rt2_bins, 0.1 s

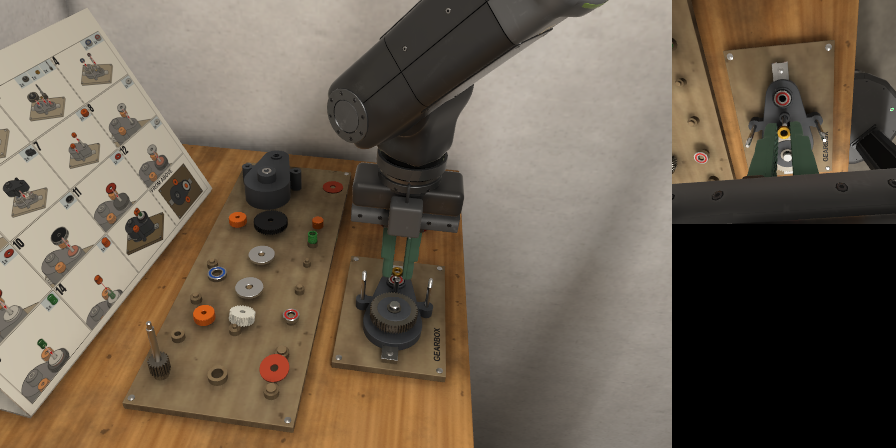R 487 20 62, 0 0 -100, -67 -74 0, 12. Camera 128 360 498, 65 -45 -61, -56 -83 2

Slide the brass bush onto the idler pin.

0 128 129 127 128 128 128 241
